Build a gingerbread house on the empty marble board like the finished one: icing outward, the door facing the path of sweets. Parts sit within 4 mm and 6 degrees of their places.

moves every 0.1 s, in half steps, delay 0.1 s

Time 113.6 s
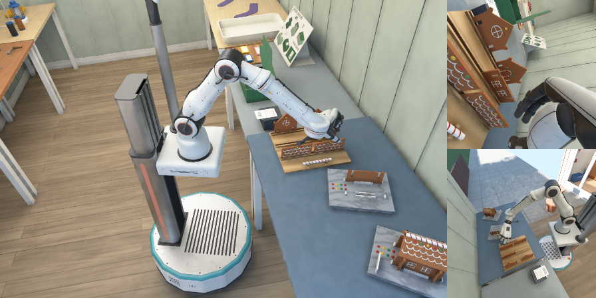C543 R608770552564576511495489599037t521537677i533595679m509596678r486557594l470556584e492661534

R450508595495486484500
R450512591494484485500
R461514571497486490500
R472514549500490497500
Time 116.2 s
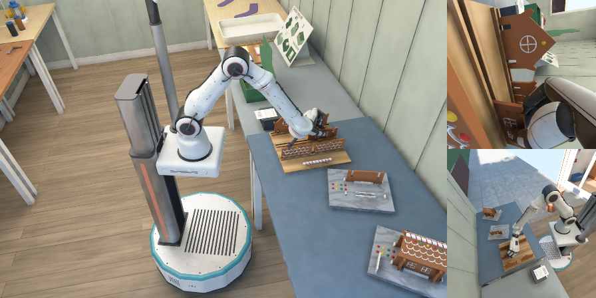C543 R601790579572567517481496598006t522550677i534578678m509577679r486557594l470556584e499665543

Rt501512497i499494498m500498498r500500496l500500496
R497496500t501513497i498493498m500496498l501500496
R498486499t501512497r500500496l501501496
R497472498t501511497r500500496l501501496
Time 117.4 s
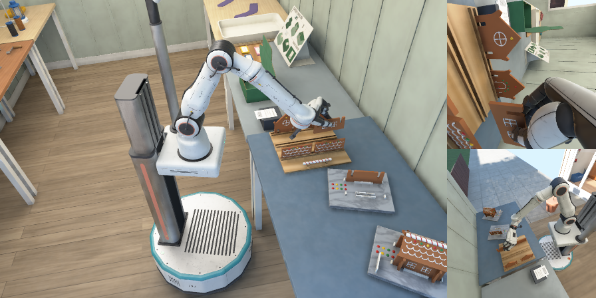C543 R604764567577563513486497599003t521553677i534577679m509578678r486558581l469559573e485656541

R523454414500510497500
R524462413500510497500
R524468410498510499500r499502499
R524474407498510499500
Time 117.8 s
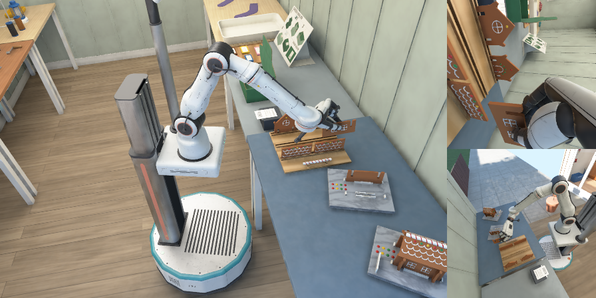C543 R610755548579561508492496600003t521553677i534577679m509578678r486560580l469560572e483656536

R525478406497510498500
R524484407497510500500
R525490408497510500500
R526498407497510500500
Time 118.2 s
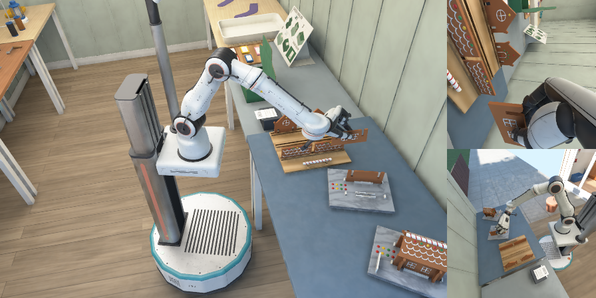C543 R615751527579561502499498600003t521553677i534577679m509578678r485561579l469560572e485658530

R525506406497510500500
R525514406499510502500
R524524410499510502500
R523534414499508502500
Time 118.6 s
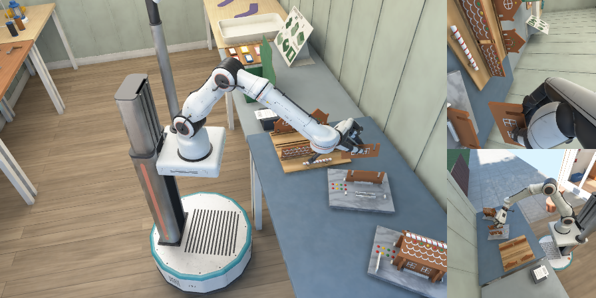C543 R621754506578563497505498600003t521553677i534577679m509578678r485561579l469560572e491664522

R520548422499508502500
R519560429500508503500
R517572442502508504500
R513578454502508504500
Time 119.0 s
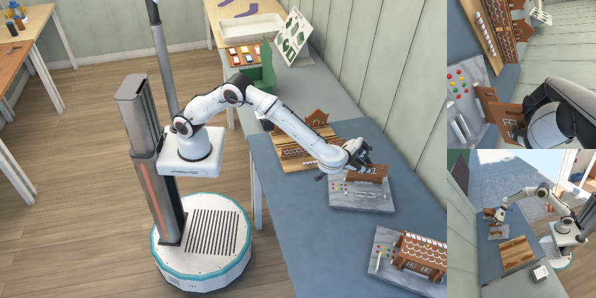C543 R626766489576565494510498599003t521553677i534577679m509578678r485561579l469560572e499675512

R508568470500506503500t503511497
R502548484502504501500
R501524496
hold
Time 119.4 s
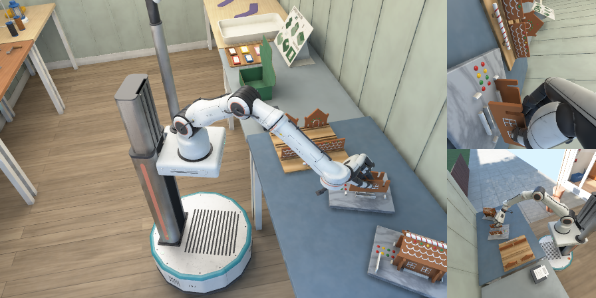C543 R627780483574567493513496599003t522553677i534577679m509578678r485561579l469560572e504685506

hold
hold
hold
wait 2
R498498503
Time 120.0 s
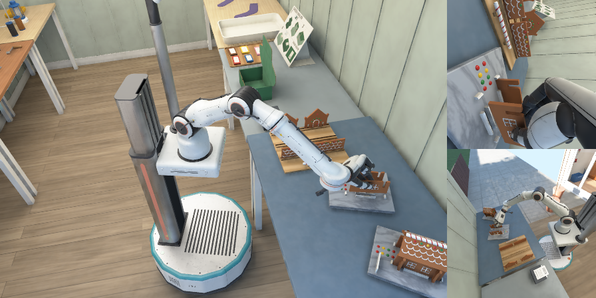C543 R628780483574567492514496599003t522553677i534577679m509578678r485561579l469560572e504685506

hold
hold
hold
R496500502499500502500
R498506503500502503500
